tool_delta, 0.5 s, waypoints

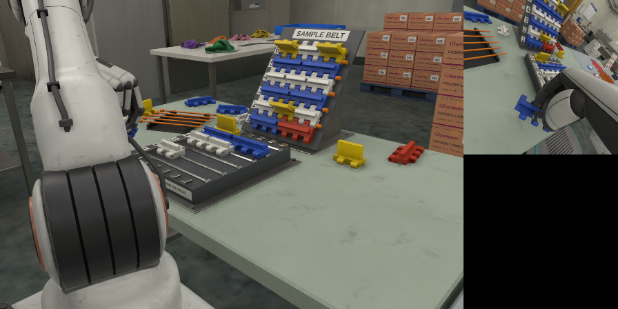R -296 305 989, 1 100 -1, 100 -1 0, 6, tips 21 51 176, 34 77 178, 9 79 177, -14 58 81, -31 59 73. Base. Camera 402, -1 37 93, 100 3 0

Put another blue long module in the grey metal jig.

R452546476499501460494t502518494i498490497m500493497r500502498l501500500 B500500500
